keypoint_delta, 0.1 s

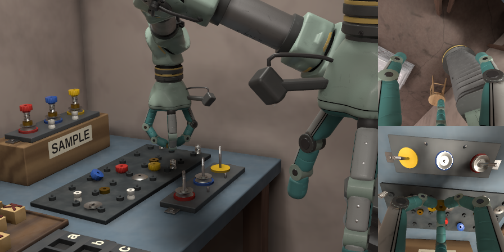R -48 390 1184, 0 100 0, -81 0 -59, 16, tips 0 -17 132, 14 8 132, -14 8 132. L 147 210 447, 0 100 0, -59 0 81, 142, tips 0 82 147, 71 -41 147, -71 -41 147. Base. Camera 468, -1 28 96, 100 2 0

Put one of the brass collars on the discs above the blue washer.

R549485471489500490511500510t500505497i492496494m508495495 L500500500501500500501500500 B500500500
